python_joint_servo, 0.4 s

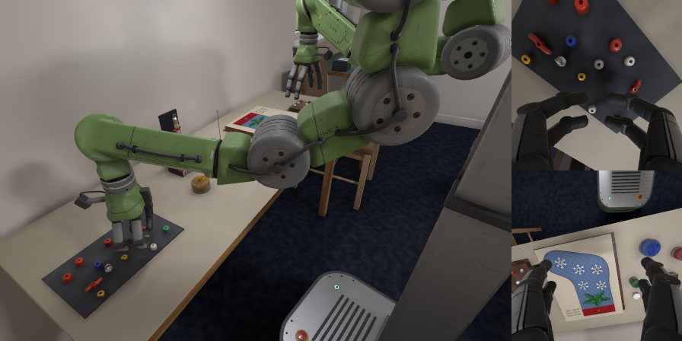R joints 8 -29 93 54 105 165 7, 451 -247 206, 0 0 -100, 0 100 0, 126, tips 18 -74 147, 18 74 147, -18 74 147, -18 -74 147. L joints 36 -13 60 52 138 122 -116, 421 438 37, 0 0 -100, 79 -62 1, 22, tips 18 19 131, 18 -19 130, -18 -19 130, -18 19 130. Torso joints 725. Base. Camera -62 567 495, 57 -61 -55, -74 -67 -2
right.servo_j([0.134, -0.501, 1.630, 0.936, 1.830, 2.878, 0.125])
right.gripper.move(0.126)
right.move_thumb(0.018, -0.074, 0.147)
right.move_index(0.018, 0.074, 0.147)
right.move_middle(-0.018, 0.074, 0.147)
right.move_ring(-0.018, -0.074, 0.147)
left.servo_j([0.620, -0.233, 1.049, 0.907, 2.413, 2.131, -2.020])
left.gripper.move(0.022)
left.move_thumb(0.018, 0.019, 0.131)
left.move_index(0.018, -0.019, 0.130)
left.move_middle(-0.018, -0.019, 0.130)
left.move_ring(-0.018, 0.019, 0.130)
torso.move(0.725)
base.move(0.000, 0.000, 0.000)

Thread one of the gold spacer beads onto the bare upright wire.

left.servo_j([0.683, -0.180, 1.032, 0.869, 2.412, 2.121, -2.052])
left.move_thumb(0.018, 0.020, 0.130)
